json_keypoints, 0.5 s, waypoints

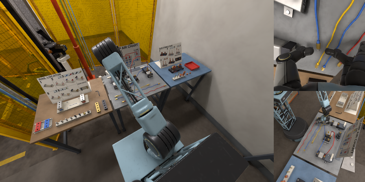R 747 -74 45, -4 -1 -100, -97 -26 4, 32, tips 0 -29 158, 30 125 157, 0 27 160, -30 124 157. Camera 7 165 929, 56 -31 -77, -49 -87 0
{"arm": {"points": [752.3, -73.2, 164.9, 772.6, -67.3, 43.9, 722.0, -80.9, 46.1], "thumb": [0.0, -29.0, 157.9], "index": [30.3, 124.9, 156.7], "middle": [0.0, 26.8, 159.8], "ring": [-30.3, 124.2, 157.1]}}

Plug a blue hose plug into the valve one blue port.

{"arm": {"points": [748.7, -72.3, 129.0, 768.3, -63.1, 8.1, 720.9, -85.7, 10.1], "thumb": [0.0, -29.1, 158.3], "index": [30.3, 124.3, 156.4], "middle": [0.0, 26.8, 159.7]}}
